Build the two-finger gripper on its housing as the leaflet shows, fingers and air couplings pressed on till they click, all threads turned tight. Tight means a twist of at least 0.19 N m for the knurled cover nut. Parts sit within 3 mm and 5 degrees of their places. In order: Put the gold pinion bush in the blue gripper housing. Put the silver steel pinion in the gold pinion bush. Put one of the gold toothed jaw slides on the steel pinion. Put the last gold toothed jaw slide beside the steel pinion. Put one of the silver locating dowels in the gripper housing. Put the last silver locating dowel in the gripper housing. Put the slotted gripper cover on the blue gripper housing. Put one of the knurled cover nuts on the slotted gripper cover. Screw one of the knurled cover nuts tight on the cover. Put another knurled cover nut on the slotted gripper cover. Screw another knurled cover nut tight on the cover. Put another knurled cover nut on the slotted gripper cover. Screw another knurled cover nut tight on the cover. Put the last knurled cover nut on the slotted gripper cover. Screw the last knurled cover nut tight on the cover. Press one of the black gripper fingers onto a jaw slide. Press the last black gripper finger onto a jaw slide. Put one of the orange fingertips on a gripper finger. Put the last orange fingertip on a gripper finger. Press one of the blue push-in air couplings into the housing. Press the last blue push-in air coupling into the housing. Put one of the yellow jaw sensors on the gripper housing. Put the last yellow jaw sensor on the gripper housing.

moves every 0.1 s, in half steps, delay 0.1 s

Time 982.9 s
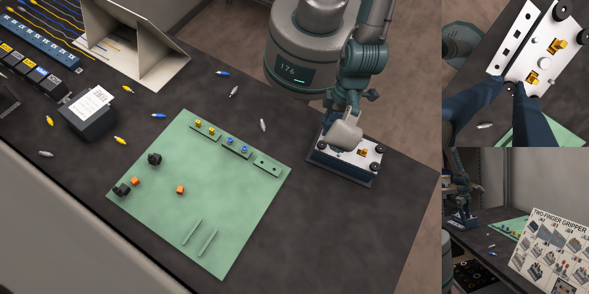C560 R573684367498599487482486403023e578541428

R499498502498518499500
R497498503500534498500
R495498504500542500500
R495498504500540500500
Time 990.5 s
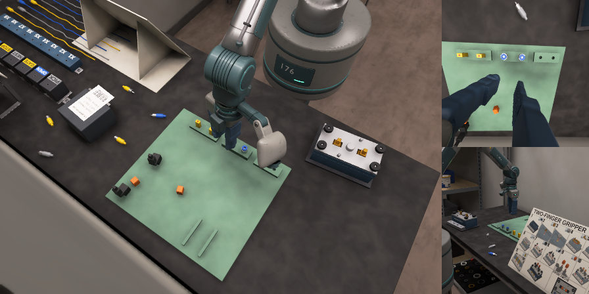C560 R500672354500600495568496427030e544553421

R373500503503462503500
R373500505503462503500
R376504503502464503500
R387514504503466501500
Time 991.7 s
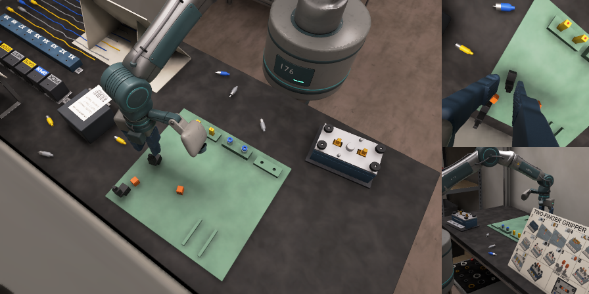C560 R452682355501600500595499469030e516579415

hold
R504496501
R506496500
R506496500
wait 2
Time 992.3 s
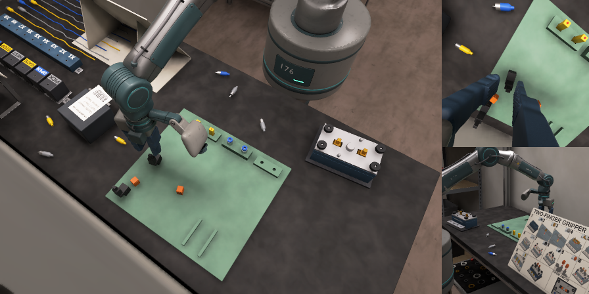C560 R453681355501600500595499469030e517579415

R504518501
R505538503499500503500
R506552504
R505548503499500503500
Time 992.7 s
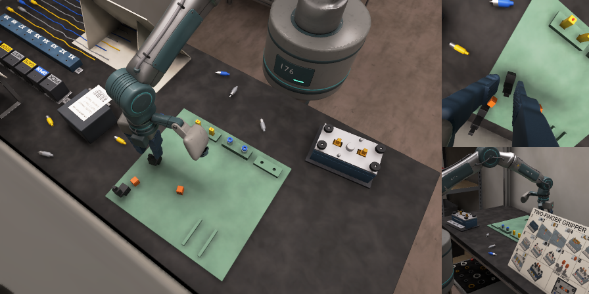C560 R453687355500600500595500469030e516580414

R505540503
R503530501
R503526501
R503524501
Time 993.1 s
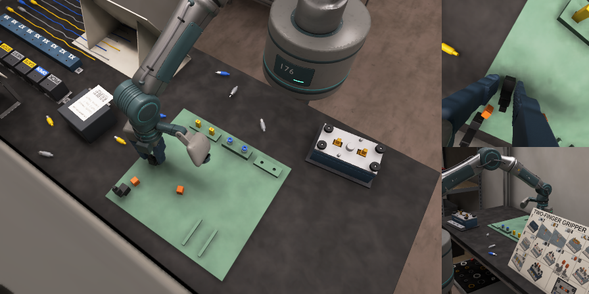C560 R453695355500600499595500469030e515584413

R501518502
R499508503
R499502503
hold
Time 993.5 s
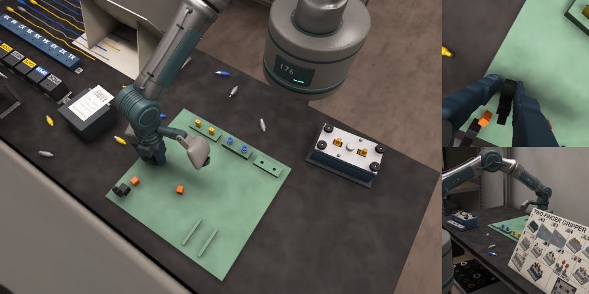C560 R453699355500600499595500469030e514586412

hold
R503498501501500502469
hold
hold
hold
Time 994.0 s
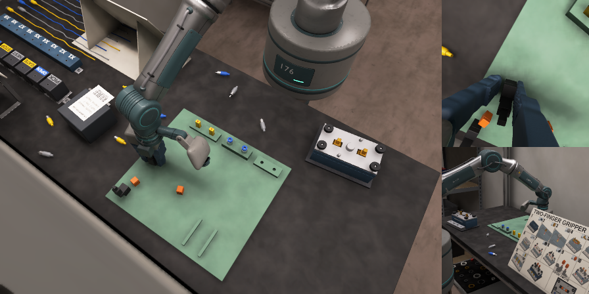C560 R453699356499600500595501469021e514586412

hold
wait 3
R503478501
R507458502500498500500
R532440502500488500500
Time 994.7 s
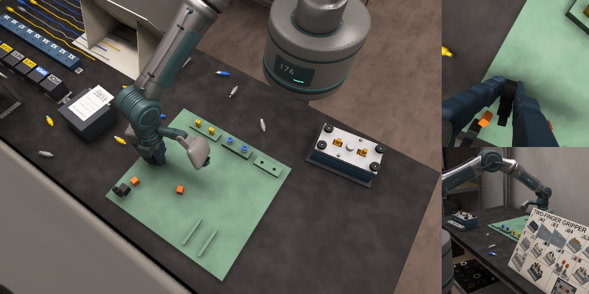C560 R453698356499600500595501469021e514586412

R563438505500476500500
R597446505500466500500
R619458507502462500500
R633470508502460498500
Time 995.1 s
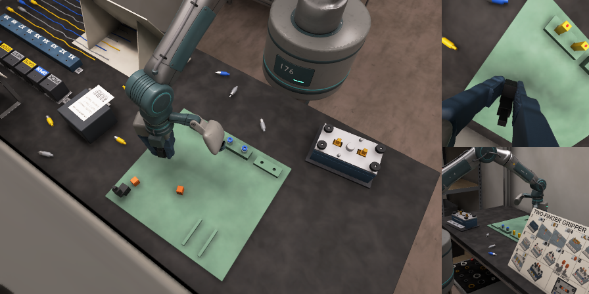C560 R464687356498600499599501483021e522573415

R635474509502460498500
R634474509502460498500
R634474509502458498500
R634474508500458498500
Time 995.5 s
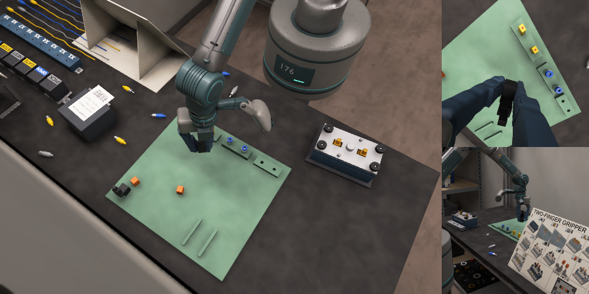C560 R490682357498600499599502512021e537559418

R635476511500460498500
R634476511501460498500
R633476509501460498500
R634474509502458496500
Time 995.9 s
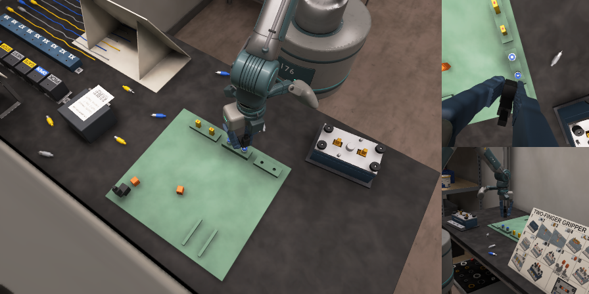C560 R517677359498600499592502540021e552549422

R634474508502458496500
R632476508501460498500
R633476509501460498500
R633476508500460497500
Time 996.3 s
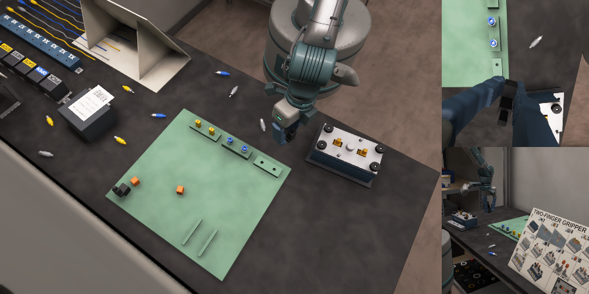C560 R544672360499600499576501565021e566543427

R632480509500460497500
R621494508500462497500
R603510507500466497500
R565530505501478497500
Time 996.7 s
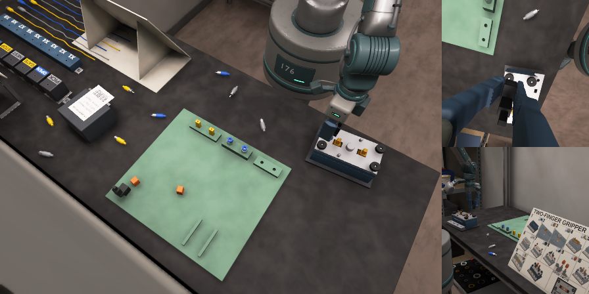C560 R571669361499600499555501583021e577539431

R527542503501488497500
R504530500
hold
hold
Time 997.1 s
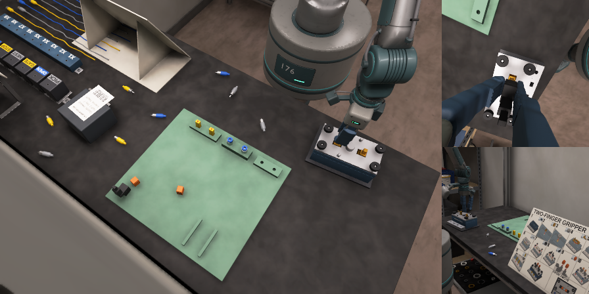C560 R579676362500600500545500589021e580542426

R500496504
hold
R499502503
R497504504
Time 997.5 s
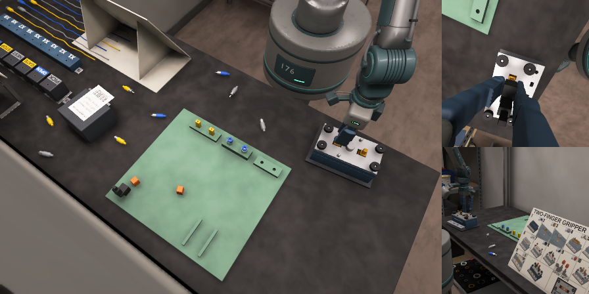C560 R579676362500600500546500589021e580542426

R498504505497500499500
R498504505
R498506505
R497508504500502500500
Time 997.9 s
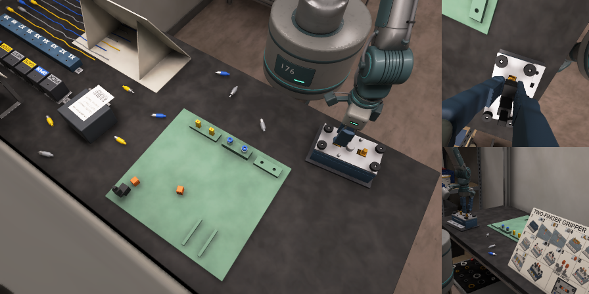C560 R579678362501600499546501589021e580542426

R499508503
R499508503
R499510503
R499510503
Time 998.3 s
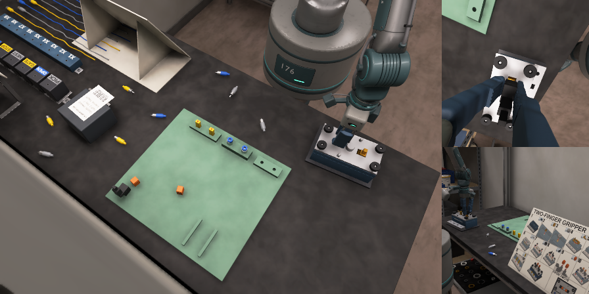C560 R579680362501600499546501589021e580543424

R499508503
R499506503
R499504503
hold
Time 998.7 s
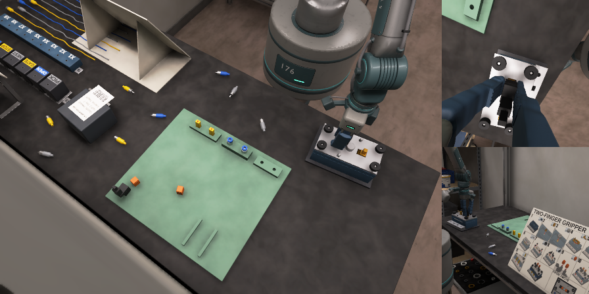C560 R579682362501600499546501589021e580544423

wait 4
R497498504
hold
hold
hold
R498502505
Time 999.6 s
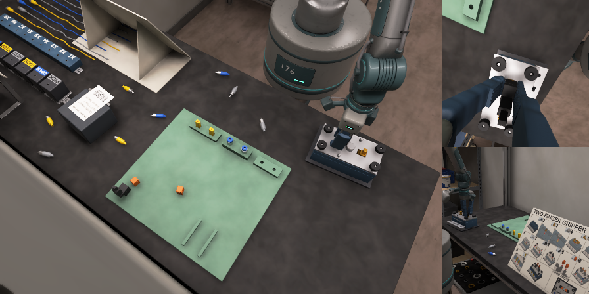C560 R579682362501600499546501589021e580544423

R498504505
R498506505
R498510505
R499512507
R499516507
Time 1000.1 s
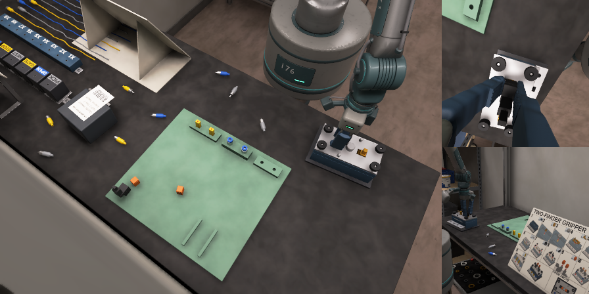C560 R579682362501600498546501589021e580544423

R499518507
R499518507
hold
R499520507
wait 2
R498512505
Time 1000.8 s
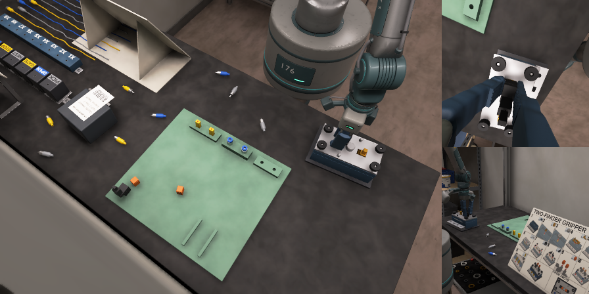C560 R579683362500600498546502589021e580544422

R497504504
R497498504
R499494503
hold
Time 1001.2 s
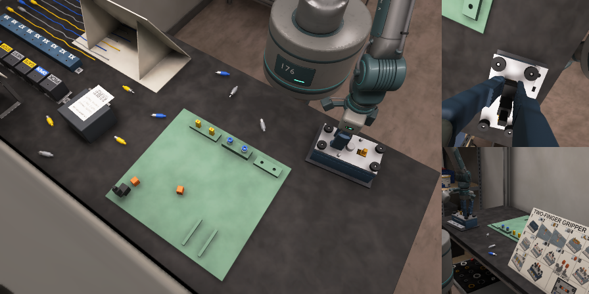C560 R579683362501600499546500589021e580544422

hold
hold
R499496503
R499500503500500500510
R499500503500500500505
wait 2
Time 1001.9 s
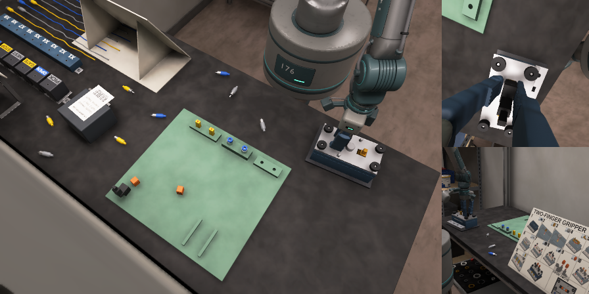C560 R579683362501600499546500589031e580544422

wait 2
R499498503
hold
R500492504
R500472504
R500446504
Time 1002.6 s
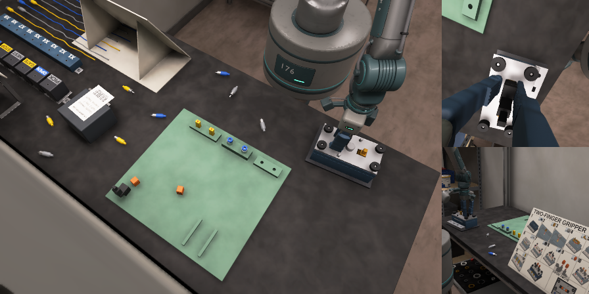C560 R579683362501600499546500589026e580544422

R499414503
R494398501498502501505
R457410491496516502500
R414438482496530502500
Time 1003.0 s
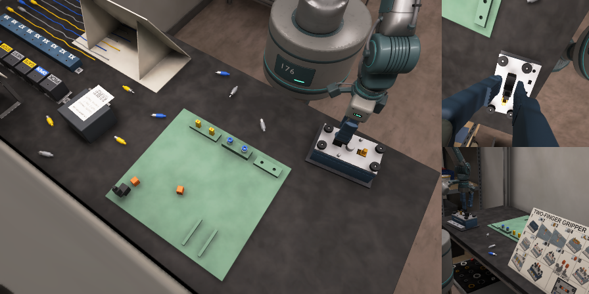C560 R578668363500600498547501588026e580538433

R380472474496540500500
R369494471494542502500
R365508471492542503500
R366510472493542504500
